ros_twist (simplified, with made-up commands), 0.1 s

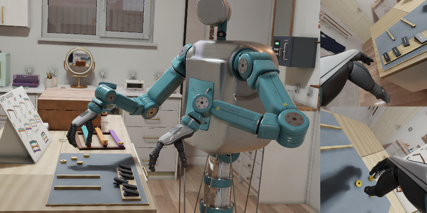R 549 -176 93, 0 -1 -100, 100 8 0, 35, tips 15 22 125, 24 72 125, 6 72 125. L 380 291 125, 0 0 -100, -100 0 0, 96, tips 15 12 123, 21 -106 124, 4 -106 125. Base. Camera 983 1526 530, -41 -90 -15, -91 41 5

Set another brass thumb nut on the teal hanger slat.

right_twist: {linear: {x: 0.015, y: 0.016, z: -0.081}, angular: {x: 0.05, y: -0.01, z: 0.00}}
right_gripper: {position: 0.035}
right_thumb: {thumb_x: 0.000, thumb_y: 0.000, thumb_z: 0.000}
right_index: {index_x: 0.000, index_y: 0.000, index_z: 0.000}
right_middle: {middle_x: 0.000, middle_y: 0.000, middle_z: 0.000}
left_twist: {linear: {x: 0.000, y: 0.000, z: 0.000}, angular: {x: 0.00, y: 0.00, z: 0.00}}
left_gripper: {position: 0.096}
left_thumb: {thumb_x: 0.000, thumb_y: 0.000, thumb_z: 0.000}
left_index: {index_x: 0.000, index_y: 0.000, index_z: 0.000}
left_middle: {middle_x: 0.000, middle_y: 0.000, middle_z: 0.000}
cmd_vel: {linear: {x: 0.000, y: 0.000}, angular: {z: 0.00}}
